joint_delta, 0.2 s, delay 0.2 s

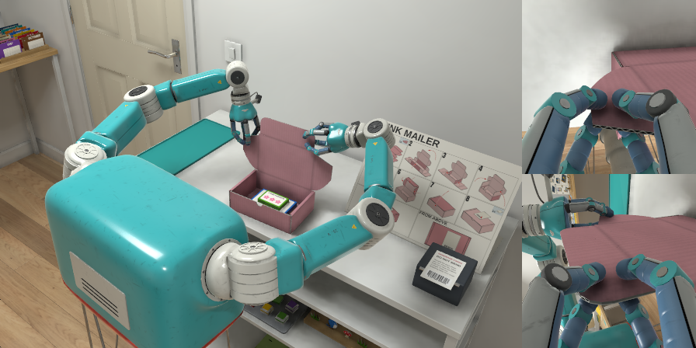R joints 79 33 -42 54 -51 75 -19, 584 -31 242, -11 93 -35, -69 -33 -64, 18, tips 0 -13 123, 17 0 123, 0 18 123, -18 0 123. L joints 87 46 -57 73 -84 98 8, 557 186 165, -1 -18 -98, 78 -62 10, 11, tips 0 13 123, 11 0 124, 0 -11 124, -13 0 123. Torso joints 383. Base. Camera -468 -719 968, 64 53 -56, 64 -77 1

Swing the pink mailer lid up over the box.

R500500500500500500500492t500509500i501500500m500501500r499500500 L500500500499500500500489t500490498i492500497m500508497r511500497
